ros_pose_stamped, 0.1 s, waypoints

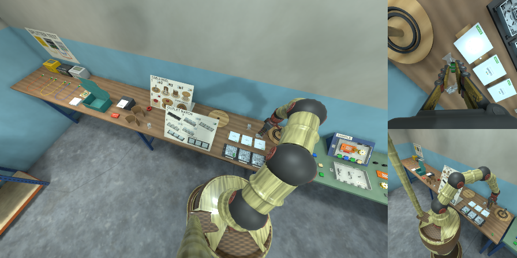R 579 -372 921, 2 -1 -100, -60 80 -2, 16. Base. Camera 46 188 1883, 50 2 -87, 3 -100 0
pose: {position: {x: 0.5789, y: -0.3720, z: 0.9214}, orientation: {x: -0.319, y: 0.948, z: -0.008, w: 0.007}}
gripper: {position: 0.0165}
base: {forward: 0.0000, left: 0.0000, turn_left: 0.000}

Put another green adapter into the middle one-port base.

pose: {position: {x: 0.5026, y: -0.3213, z: 0.9279}, orientation: {x: -0.154, y: 0.988, z: -0.003, w: 0.003}}
gripper: {position: 0.0106}
base: {forward: -0.0001, left: -0.0005, turn_left: 0.000}
